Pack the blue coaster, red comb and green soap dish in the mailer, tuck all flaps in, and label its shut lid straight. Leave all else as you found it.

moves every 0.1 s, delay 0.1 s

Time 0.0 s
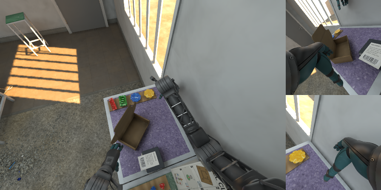C559 R537665352490599502576506564096t515488623i521606624m504606625r487607622e569641260 L465687260508599507491507401096t515512623i521394624m504394625r487393622e425637148 E482559

hold
E506508
E518524
E528539
E528538
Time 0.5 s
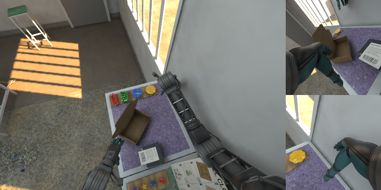C561 R540664352490600502578506562096t515488623i521606624m504606625r487607622e569641259 L465686261508599507488507401096t515512623i521394624m504394625r487393622e423637150 E484562

hold
hold
hold
hold
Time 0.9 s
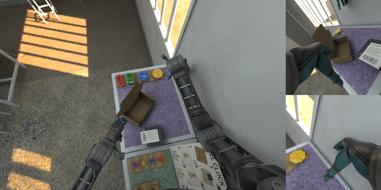C569 R555661345490599503583506555096t515488623i521606624m504606625r487607622e577638250 L473683262508599506479507402096t515512623i521394624m504394625r487393622e421634156 E489569

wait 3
B500500499
B501500497
hold
B501500498
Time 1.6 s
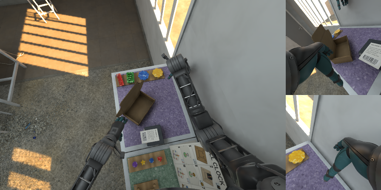C569 R556661345490600503584506555096t515488623i521606624m504606625r487607622e577638250 L473683262508599506479507403096t515512623i521394624m504394625r487393622e421634156 E489569

B501500498
B502500497
B503500496
B503500495
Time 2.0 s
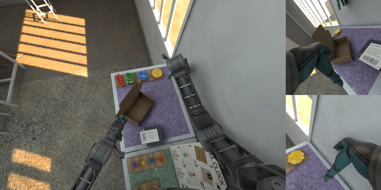C569 R556661345490599503584506555096t515488623i521606624m504606625r487607622e577638250 L473683262508599506479507403096t515512623i521394624m504394625r487393622e421634156 E489569

B503500494
B503500494
B504500493
B504500493
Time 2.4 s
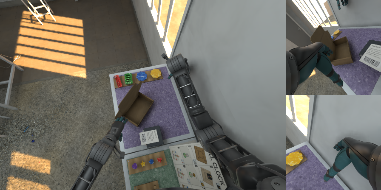C569 R550662352490599503583506555096t515488623i521606624m504606625r487607622e571638256 L468684268508599506479507402096t515512623i521394624m504394625r487393622e416635162 E489569

B503500494
B503500495
B502500496
B502500497
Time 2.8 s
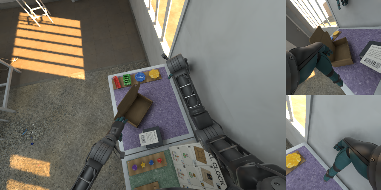C569 R550662351490599503583506555096t515488623i521606624m504606625r487607622e571638256 L468684268508599506480507402096t515512623i521394624m504394625r487393622e416635161 E489569

B501500498
hold
hold
hold
hold
